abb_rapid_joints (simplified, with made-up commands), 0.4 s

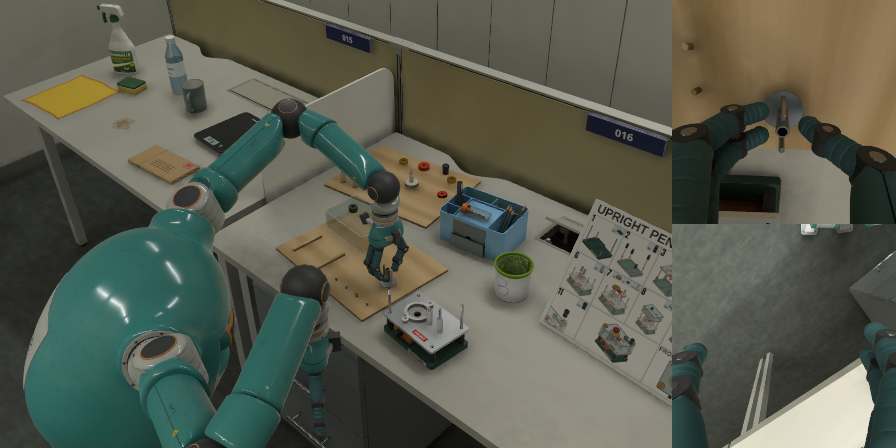R joints 134 101 -65 132 125 -102 -23, 343 -265 225, 0 0 -100, 0 100 0, 126, tips 0 -75 146, 12 74 147, -12 74 147. L joints 131 79 -102 108 -78 73 87, 515 243 52, 1 0 -100, 83 56 1, 24, tips 0 21 145, 12 -20 146, -12 -20 146. Torso joints 320. Base. Camera 389 -1113 1196, 1 81 -59, 100 -6 -7
T_ROB_R: MoveAbsJ [133.7,100.5,-65.3,132.2,124.9,-102.3,-23.1], v10, fine, tool0;
T_ROB_R: g_MoveTo 126.1;
T_ROB_R: Set_thumb [0.0,-74.9,145.6];
T_ROB_R: Set_index [11.5,73.6,146.7];
T_ROB_R: Set_middle [-11.5,73.6,146.7];
T_ROB_L: MoveAbsJ [131.0,78.6,-101.9,108.0,-77.5,73.5,87.1], v10, fine, tool0;
T_ROB_L: g_MoveTo 24.1;
T_ROB_L: Set_thumb [0.0,20.9,145.5];
T_ROB_L: Set_index [11.5,-20.5,146.1];
T_ROB_L: Set_middle [-11.5,-20.3,146.5];
Set_torso [320.2];
Set_base [0.0,0.0,0.0];

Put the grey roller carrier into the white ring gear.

T_ROB_L: g_MoveTo 12.3;
T_ROB_L: Set_thumb [0.0,13.8,145.5];
T_ROB_L: Set_index [11.5,-14.9,146.2];
T_ROB_L: Set_middle [-11.5,-13.4,146.5];
Set_base [0.1,-0.1,0.0];
